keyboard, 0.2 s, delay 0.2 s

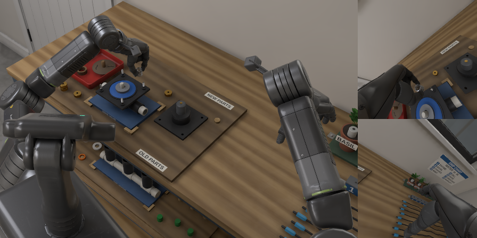R 263 731 675, 0 100 0, 77 0 64, 96, tips 15 -12 123, 21 106 124, 4 106 125, -13 107 122, -28 104 102. L -128 918 1089, 0 100 0, -64 0 -77, 6, tips 15 -32 124, 15 -63 126, 6 -44 63, -10 -41 56, -22 -41 51. Base. Camera 1061, 0 72 69, 100 0 0

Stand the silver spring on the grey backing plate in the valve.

L> a11 f1 s6 x6 ring -1 -2 -1
